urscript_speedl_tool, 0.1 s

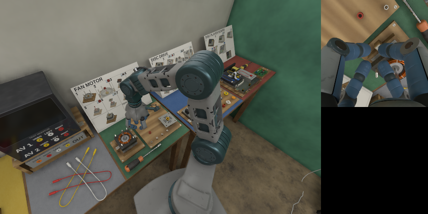R -115 619 428, -1 100 -1, -77 -2 -64, 24, tips 0 -21 158, 22 0 157, 0 22 157, -21 0 158. Base. Camera 1563, 0 75 66, 100 0 0

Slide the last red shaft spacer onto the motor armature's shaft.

speedl(in_tool([0.020, -0.148, 0.159, 0.05, 0.00, 0.00]), a=5)
rq_move(217)
set_thumb([0.000, 0.000, 0.000])
set_index([0.000, 0.000, 0.000])
set_middle([0.000, 0.000, 0.000])
set_ring([0.000, 0.000, 0.000])
set_base([0.000, 0.000, 0.00])
